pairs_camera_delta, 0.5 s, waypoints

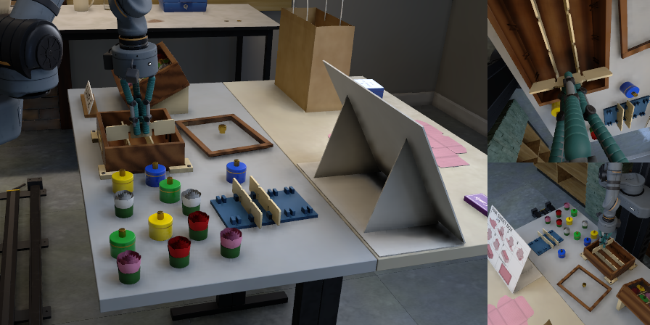R -244 -81 1435, 0 90 44, 68 -33 66, 9. Base. Camera 1435, 5 -90 -42

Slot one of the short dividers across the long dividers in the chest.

position x=+3 y=+6 z=+4 rotation rx=-0.9 ry=-1.4 rz=+2.8 grip=-9
